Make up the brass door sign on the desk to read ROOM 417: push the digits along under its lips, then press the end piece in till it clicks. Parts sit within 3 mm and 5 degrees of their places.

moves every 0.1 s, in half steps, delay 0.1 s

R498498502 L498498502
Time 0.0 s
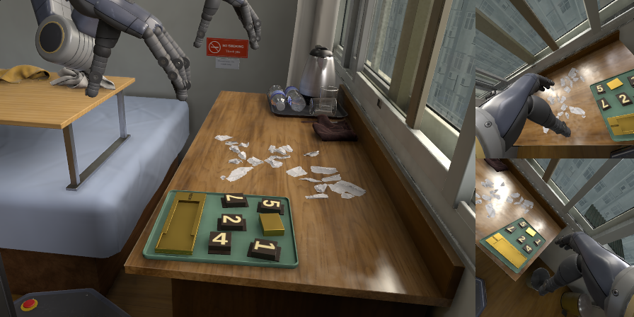C524 R463536379500600500599500516096t515488623i521606624m504606625r487607622l472604602e396548361 L491529453500600500401500483096t515512623i521394624m504394625r487393622l472396602e411533448

R498504502e500504500 L498504502
R496518500e500518502 L498516502e500518500
R496532502e500534502 L496534502e500534500
R498544502e495544514 L496546500e498544502
R498550502e490548529 L498548500e496546504
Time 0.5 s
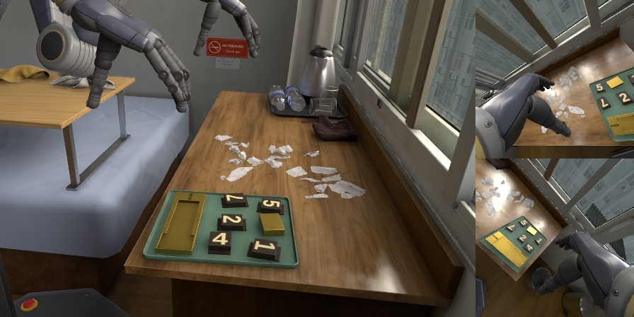C524 R463541379500600500599500516096t515488623i521606624m504606625r487607622l472604602e396552362 L491535453500600500401500483096t515512623i521394624m504394625r487393622l472396602e411537449

R496546502e493544518 L498544502e498542502
R496538502e500540500 L498538504e500540500
R498538500e500538496 L498538502e500540500
R498536500e502538492 L498536500e502538498
R498526502e514530465 L496526500e508532494
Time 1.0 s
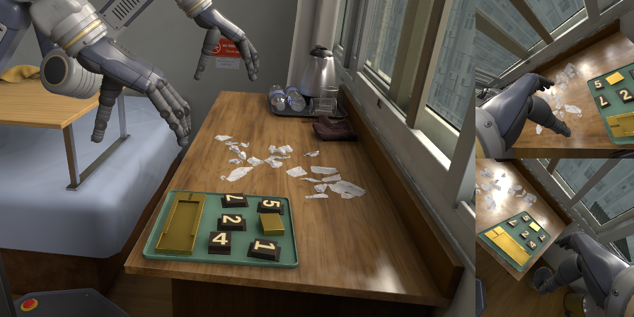C524 R463554379499600500599500516096t515488623i521606624m504606625r487607622l472604602e395564365 L491547453500600500401500483096t515512623i521394624m504394625r487393622l472396602e411548449

Re514514465
L498498502
hold
hold
hold
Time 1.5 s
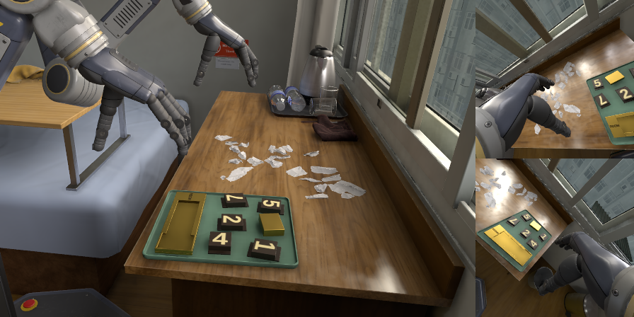C524 R463556379500600500599500517096t515488623i521606624m504606625r487607622l472604602e397568361 L491549453500600500401500483096t515512623i521394624m504394625r487393622l472396602e412552448

R498500500
Rr500498500
Ri501500500m501500500r500475500l501490505
Ri502500500m502500500r501445484l504460505
Rr502440459l507437484
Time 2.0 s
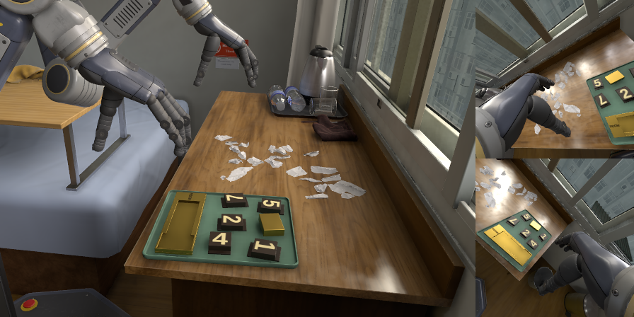C524 R463556379499600501599500516096t515488623i522605624m504606625r487592622l472599605e396568361 L491549453500600500401500483096t515512623i521394624m504394625r487393622l472396602e412552448

Ri502500500r503460446l506446457
Rr501486460l503473455
Rr501498482l500497473
Rl500501490
R498500502500498500500t500505501i500492501m500495500r500500498l501501496
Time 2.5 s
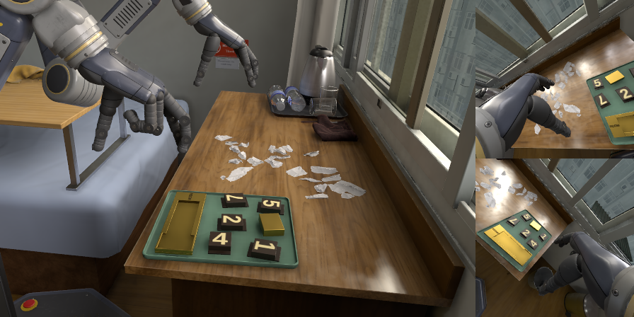C524 R463556379499600500599500516096t515488623i524605624m506606625r490540567l478538563e396568361 L491549453500600500401500483096t515512623i521394624m504394625r487393622l472396602e412552448

R504504506500490500500t500512501i500485501m500488500r500500499
R513512509500478500500i500486501m500488500
R525520515500460500500t500513500i500489500m500488500
R535528518500446498500t500511500i500496500m500489500
R541534522500438498500t500507500i500496500m500495500
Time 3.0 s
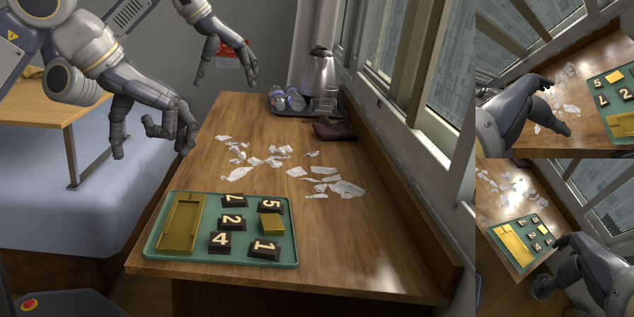C524 R467560382499600500592501539073t515502624i524588626m506592625r490540566l479539560e397567359 L491549453500600500401500483096t515512623i521394624m504394625r487393622l472396602e412552448

R544536526500432500500t500504500m501495500
R546536525500430500500t500505500i500498500m500499500l500500499
R548538525500430498500t500512500i500495500m500495500r500500498l500500498e555466443
R548542525500430498500t500504500i500499500m500498500r500501500l500500499e561464452
R546546525500432498500t500497500m500499500r500500501e568464468
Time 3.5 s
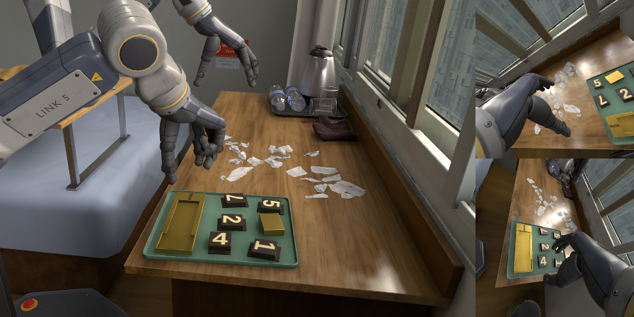C524 R480570388499600499550501587055t515514624i524584626m506585625r490540565l479539559e407560346 L491549453500600500401500483096t515512623i521394624m504394625r487393622l472396602e412553448

R541550524502440498500m500501500r500500501l500500501e563470482
R535552520502450498500
R527554514500464498500
R519558511500476498500
R513566509
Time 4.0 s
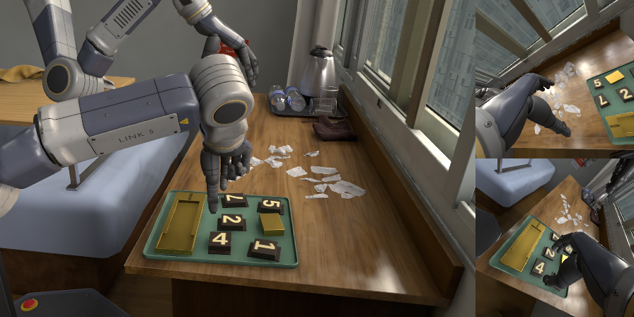C524 R491585393500600500505500600061t515509624i524585626m506585625r490540566l479539560e423553341 L491549453500600500401500483096t515512623i521394624m504394625r487393622l472396602e411553448

R508570508500496500500
R506558506
R504540504
R500520502
hold
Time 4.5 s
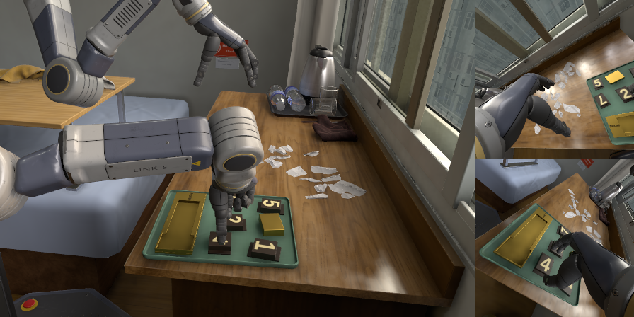C524 R493600394499600500501500600061t515509624i524585626m506585625r490540566l479539560e424555345 L491549453500600500401500483096t515512623i521394624m504394625r487393622l472396602e411553448

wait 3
R498498502
R498496502
hold
R496496502
hold
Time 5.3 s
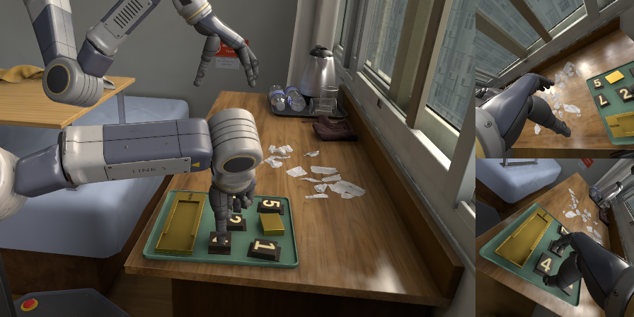C524 R493600394500600500501500600061t515509624i524585626m506585625r490540566l479539560e424556346 L491549453500600500401500483096t515512623i521394624m504394625r487393622l472396602e411553448

R498498502
Rt500502500m500499500
R498510502t500506500i500496500m500495500
R496528502e496502502
R496532502500502498500t500505500i500496500m500495500e494504502
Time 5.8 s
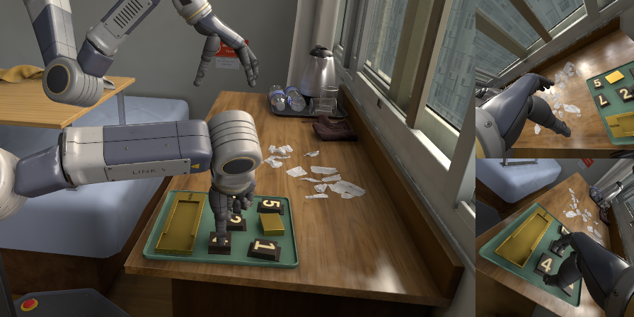C524 R493602395500600500501500600056t515512624i524583626m506582625r490540566l479539560e424556346 L491549453500600500401500483096t515512623i521394624m504394625r487393622l472396602e411553448

R496524500t500504500i500495500m500495500
R496514500t500504500i500495500m500495500
Ri500495500m500495500
R498502502t500504500i500494500m500495500
Rt500499500i500494500m501500500
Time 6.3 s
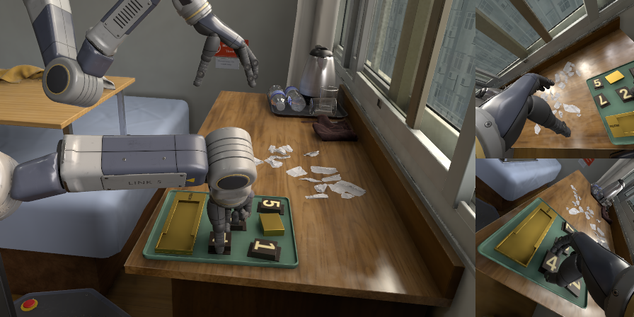C524 R492607394501600500502500600043t515517624i524576626m506575625r490540566l479539560e422557346 L491549453500600500401500483096t515512623i521394624m504394625r487393622l472396602e411553448

Ri500494500m500501500
Ri500494500
Rt500504500i500497500m500498500
Rt500509499i499496499m500496499r500500498l500500498
Rr500500497
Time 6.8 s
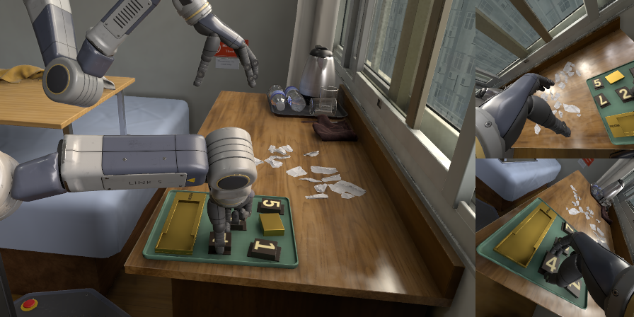C524 R493607395500600500502500600042t515516624i524571626m506574625r490540566l479539560e422557347 L491549453500600500401500483096t515512623i521394624m504394625r487393622l472396602e411553448

Rl501500497
Rt501509499i499493499m500497500r500500497
Rt502510499m500496500r500500497l501501498
Rt502511498i499492498m500496499l500501498
R500490500t502513498i499491498m500496499r500500497l500500498
R498476500t502514498m500495499l500500498
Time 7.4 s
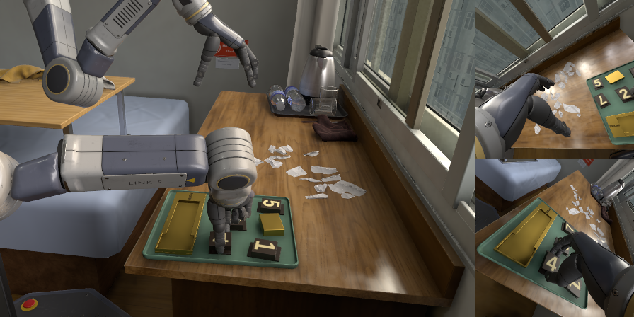C524 R492607395500600500502500600039t515518624i524572626m506571625r490540561l479540556e422557347 L491549453500600500401500483096t515512623i521394624m504394625r487393622l472396602e411553448

R496464502500502500500t501515497i500491498m500494498r500501497l500501498
R494458502500506500500
R490464501500520498500
R482480499502534496500i499491498m499493498r500501498l500501498
R474492500502548494500
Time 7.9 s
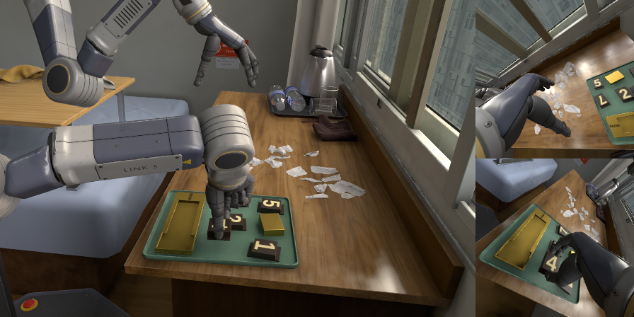C524 R492599394501600500509500600038t515518624i524571625m507571625r490541558l479541553e420557346 L491549453500600500401500483096t515512623i521394624m504394625r487393622l472396602e411553448

R470498500502558494500
R474498500502554494500t502515498r499501499e416540571
R482496501502540494500
R486498501500530496500
R486500501500526496500
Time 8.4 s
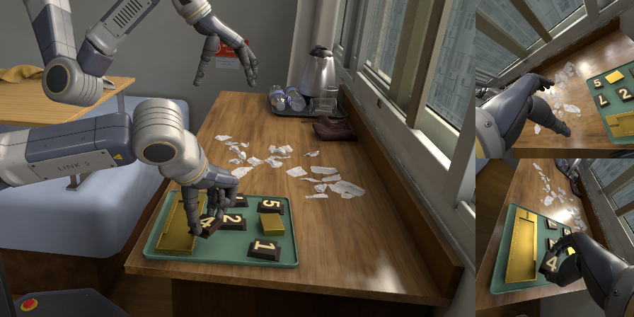C524 R486597394507600501552496585038t515518624i524571625m506571625r490542556l478542551e398568362 L491549453500600500401500483096t515512623i521394624m504394625r487393622l472396602e411552448

R488500499500526496500
R488496501500528496500e492500677
R486496503498530496500e498482668
R480502505498530498500e485474619
R482502499498530498500e474474578
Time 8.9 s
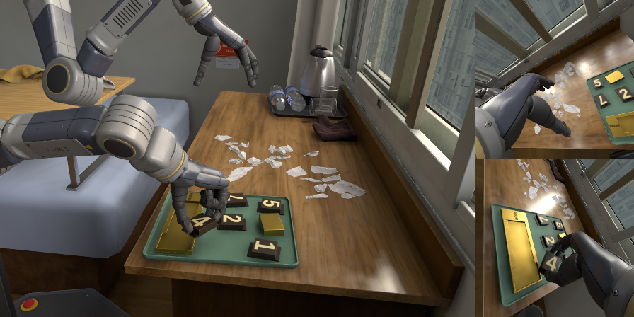C524 R484597394511599499573493568038t515518624i524571625m506571625r490542556l478542551e393569401 L491549453500600500401500483096t515512623i521394624m504394625r487393622l472396602e412553448

R480500499498538496500e462466572
R476498499498554494500
R470500500496564492500
R468500502494564492500e459402615
R472500502494558494500e478400599
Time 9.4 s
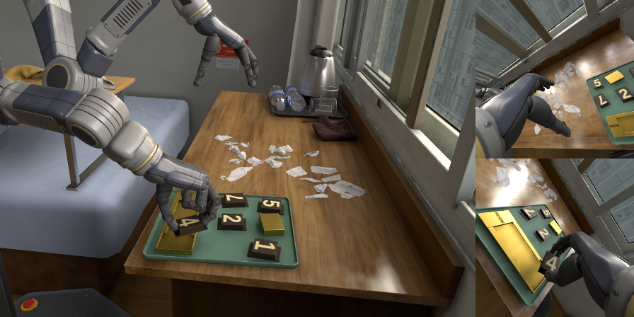C524 R478598393513599491595490530038t515518624i524571625m506571625r490542556l478542551e382555427 L491549453500600500401500483096t515512623i521394624m504394625r487393622l472396602e411552448

R480502499496548496500e492416575
R488508501498532496500e494448538
R494516500498516498500e492484508
R496516498e494504496
Re500506496
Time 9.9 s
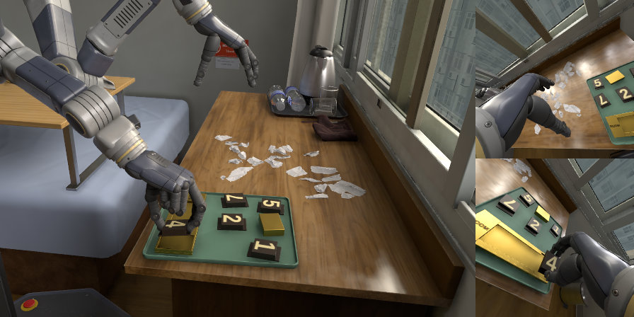C524 R473600393511598483599487493038t515518624i524571625m506571625r490542556l478542551e378538442 L491549453500600500401500483096t515512623i521394624m504394625r487393622l472396602e411552448

hold
R500500502
hold
hold
hold
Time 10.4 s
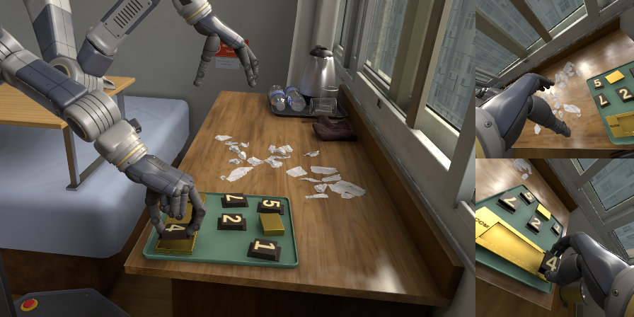C524 R473601393511598483599488493038t515518624i524571625m506571625r490542556l478542551e378539442 L491549453500600500401500483096t515512623i521394624m504394625r487393622l472396602e412552448

hold
Re491508490
Re483518481
Re483520477
R498502498
R500508496502500500500
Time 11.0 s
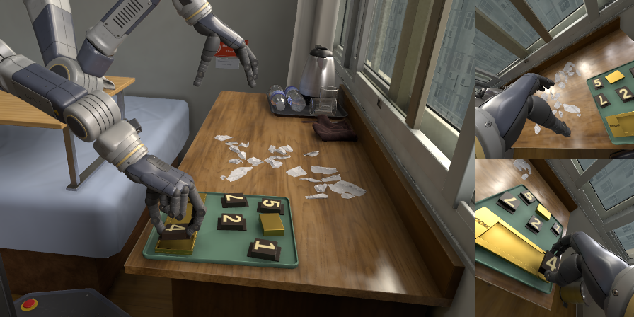C524 R473601393511598483599487493038t515518624i524571625m506571625r490542556l478542551e375542438 L491549453500600500401500483096t515512623i521394624m504394625r487393622l472396602e411552448

R500512496
R498510500
R494506502
R492502502502500500500t500516497r500501500
R494502500508500506500
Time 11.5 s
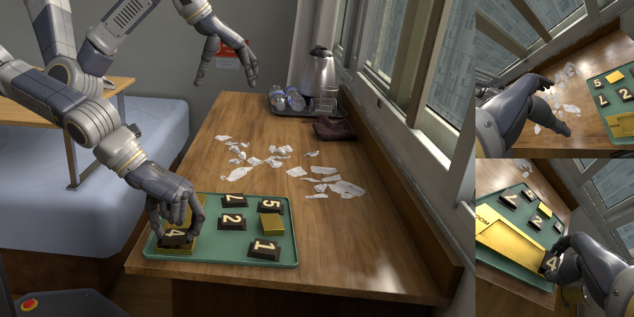C524 R472604393511598484599488493038t515518624i524571625m506571625r490542556l478542551e374543437 L491549453500600500401500483096t515512623i521394624m504394625r487393622l472396602e411552448

R500504496517500511500
R504506492521500513500
R504506492519500513500
R502504496512500507500
hold
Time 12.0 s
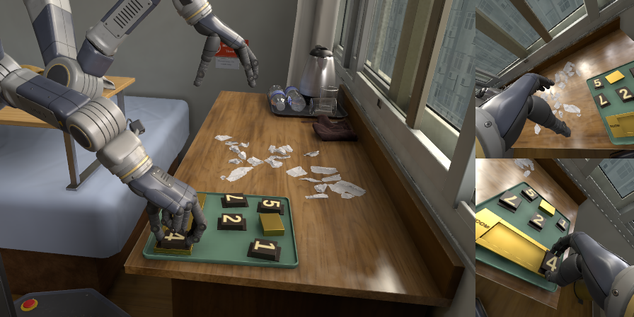C524 R473605392501600499600499492037t514518624i524570625m506571625r490543556l478542551e380549433 L491549453500600500401500483096t515512623i521394624m504394625r487393622l472396602e411552448

hold
hold
Rt501512498i499493499m500495498
Rt501505500i500497500m500498500
Rt500499500i500501500m500501500
Rt500498500i500502500m500502500
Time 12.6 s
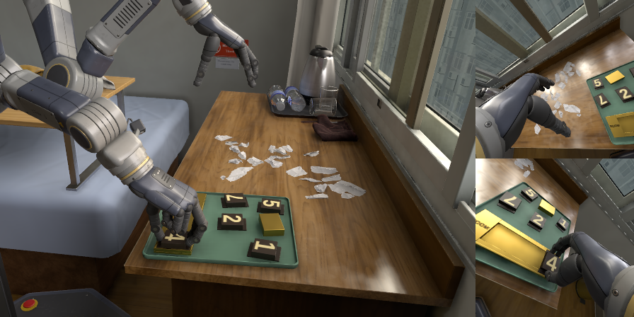C524 R473605392501600500600499492038t514518624i524571626m506571625r490543556l478542551e381550433 L491549453500600500401500483096t515512623i521394624m504394625r487393622l472396602e411552448

Rt500496500i500503500m500503500
Rt500495500i500504500m500504500
Rt500494500i500508500m500505500r500500503l500499503
Rt501493500i500509499m500504500r500500504
Ri500508499r500499503l501498506
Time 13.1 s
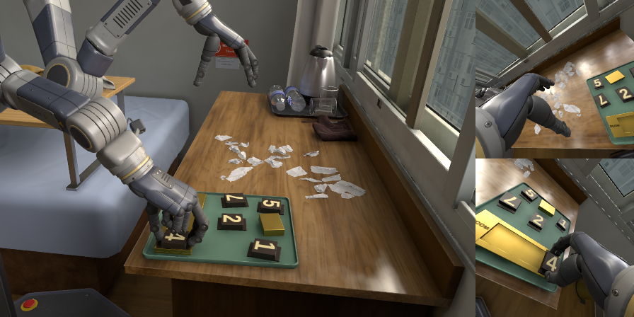C524 R473605392501600500600499492043t514517624i524574626m506576625r490543557l478541552e381550433 L491549453500600500401500483096t515512623i521394624m504394625r487393622l472396602e411552448

Rt501494501i500501500r500498506
R496502498500498502500t501494500r500499504l500500503
R495500488l500500502
R497498474500496504500t501494500r500500502l500500502
R498496458500496506500t499496501i500499500
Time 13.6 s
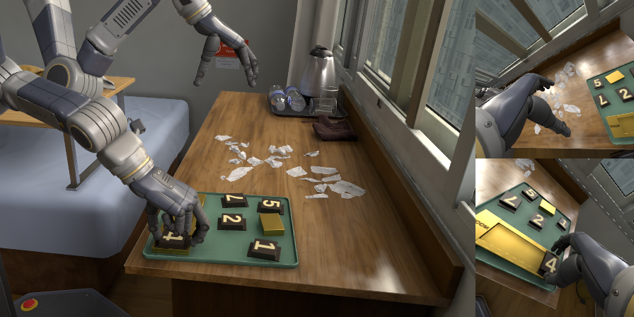C524 R473605391500600500600500493051t516513624i524580625m506578625r490541563l478540558e382551432 L491549453500600500401500483096t515512623i521394624m504394625r487393622l472396602e411552448

R495494452500498508500t499502501
R484496465501500510500t499505500r500499501
R473498486501500510500
R475498509498500508500t500504500r500499501e497490514
R484498529e491480525
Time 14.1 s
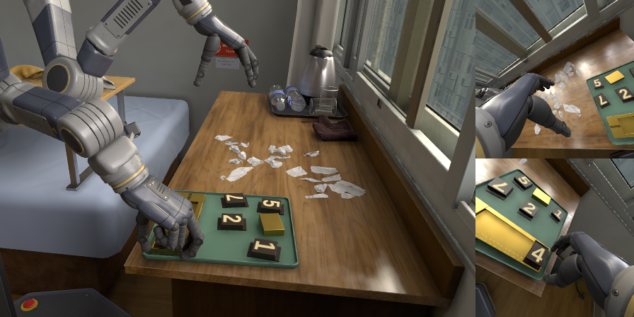C524 R469604382492600501600508495051t515513624i524579625m506578625r490540565l478539559e386557426 L491549453500600500401500483096t515512623i521394624m504394625r487393622l472396602e411552448

R493498548500500502500t500501500e486474529
R499500558e484472529
R502500562e482470529
R502500562e482468527
R502500562m500501500e484466527
